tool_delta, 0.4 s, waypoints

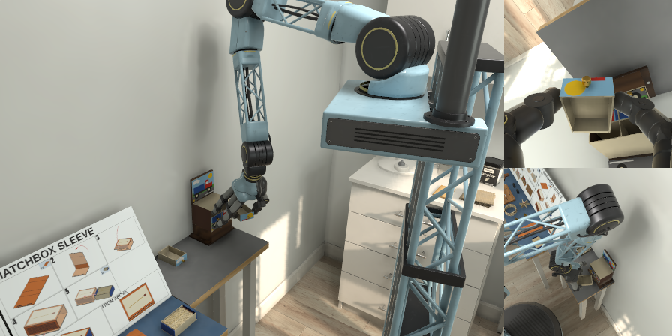R -16 728 1288, -13 93 33, -92 1 -39, 51, tips 0 -38 176, 30 106 172, 0 36 178, -30 100 173. Camera 1653, 0 40 92, 100 -1 0

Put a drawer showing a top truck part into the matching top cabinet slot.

R479492517484499458485t500505499i500505496m500493498r500500500
